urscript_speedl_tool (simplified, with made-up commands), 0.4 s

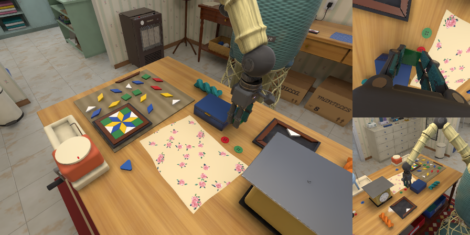R 227 472 458, -1 100 0, -78 -1 -63, 38. Base. Camera 577, -1 71 70, 100 1 0

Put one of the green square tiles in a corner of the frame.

speedl(in_tool([0.205, -0.141, 0.077, 0.01, 0.00, -0.12]), a=5)
rq_move(181)
set_base([0.000, 0.000, 0.000])
